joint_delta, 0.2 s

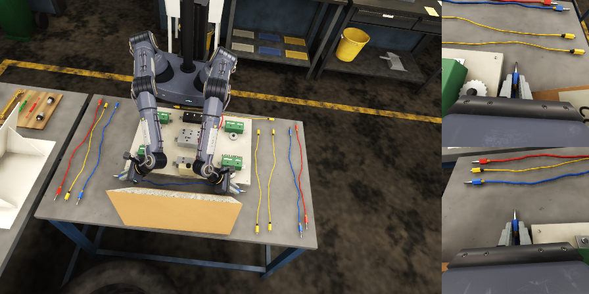R joints -21 93 -10 27 -53 85 -62, 660 -114 -2, 10 -70 -70, -99 -14 0, 14. L joints -3 72 -21 58 -52 65 -57, 606 391 -2, -7 70 -71, 99 11 0, 14. Torso joints 581. Base. Camera 1171 311 1108, -57 -2 -82, -19 98 10

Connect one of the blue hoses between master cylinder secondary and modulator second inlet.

R498491500510501498500486 L499494501504502502496486 B500500500
